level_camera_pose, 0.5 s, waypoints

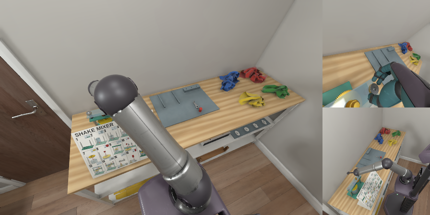R -232 606 559, 0 100 0, 63 0 78, 29, tips 16 25 125, 24 68 125, 5 68 125, -10 43 56, -22 42 51. Base. Camera 833, 0 75 66, 100 0 0
R442652390500600500563500578029t500500500i500500500m500500500r500500500l500500500 B500500500

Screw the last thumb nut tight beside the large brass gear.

R442651389500600501458499591034t499498499i500503500m501503500r500497508l501497507 B500500501
